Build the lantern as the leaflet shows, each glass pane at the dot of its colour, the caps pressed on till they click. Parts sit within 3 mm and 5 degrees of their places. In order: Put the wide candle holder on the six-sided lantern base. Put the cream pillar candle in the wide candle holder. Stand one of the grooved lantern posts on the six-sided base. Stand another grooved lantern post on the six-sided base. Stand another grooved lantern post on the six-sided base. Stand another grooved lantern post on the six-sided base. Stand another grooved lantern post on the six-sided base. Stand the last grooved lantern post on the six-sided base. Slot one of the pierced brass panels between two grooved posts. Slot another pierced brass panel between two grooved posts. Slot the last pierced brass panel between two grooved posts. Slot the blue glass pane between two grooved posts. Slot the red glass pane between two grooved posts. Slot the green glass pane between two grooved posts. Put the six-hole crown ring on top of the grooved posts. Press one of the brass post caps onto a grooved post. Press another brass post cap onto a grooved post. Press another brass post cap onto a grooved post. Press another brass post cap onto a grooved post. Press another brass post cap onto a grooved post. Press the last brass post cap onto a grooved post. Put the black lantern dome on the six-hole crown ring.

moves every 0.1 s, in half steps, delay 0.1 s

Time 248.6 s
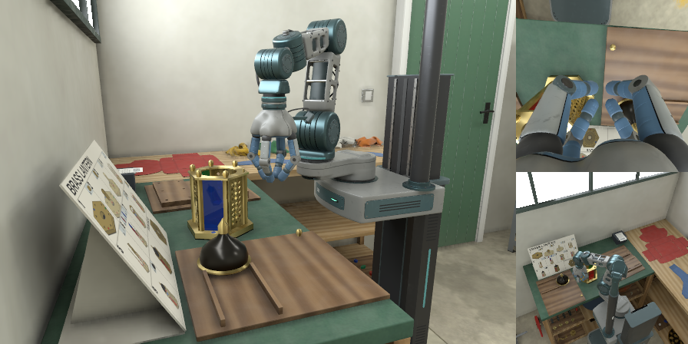C515 R511560470499600500460500408024t500479658i521500657m500521658r478500657e549473527

R567574496499498497500
R547574497e468494493
R530568500e435490492
R516554503e441492486
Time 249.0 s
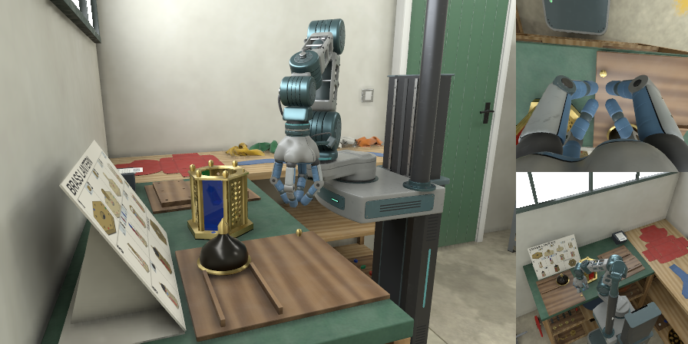C515 R524575469500600501461500408024t500479658i521500657m500521658r478500657e549473526

R508538501e465496484
R503520497e482498490
hold
R497500501
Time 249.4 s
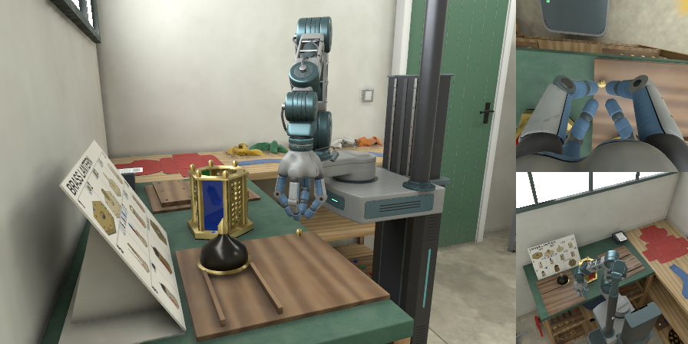C515 R525582469500600500461500408024t500479658i521500657m500521658r478500657e540471523

hold
hold
R500508500500498500500
R500520500
